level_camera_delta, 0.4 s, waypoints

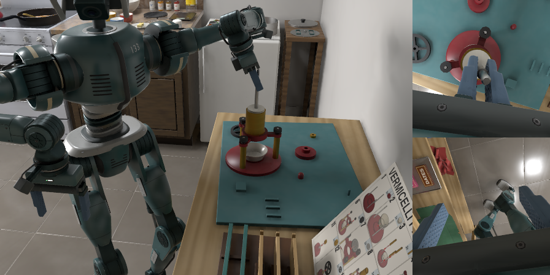R -333 594 690, -1 100 -1, -99 -1 13, 96. L 154 470 1124, 40 92 2, 6 0 -100, 11. Base. Camera 1608, -1 50 86, 100 1 0

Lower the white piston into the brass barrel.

R500500500 L499554500500500500489 B500500500
